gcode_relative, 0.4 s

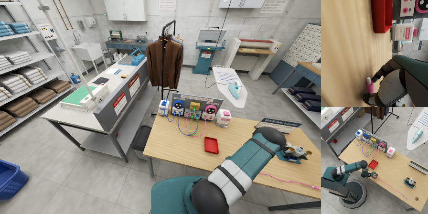R 269 -423 814, -22 -66 -72, 95 -32 0, 17, tips 15 24 124, 15 70 126, 6 43 74. Base. Camera 22 168 1726, 72 -5 -69, -7 -100 0

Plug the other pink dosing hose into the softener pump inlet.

G91 G1 X0.0 Y0.0 Z0.0 A0.0 B0.0 C0.0 S9.0
M100 (thumb) -0.3 5.3 0.0
M100 (index) 0.1 -8.5 0.4
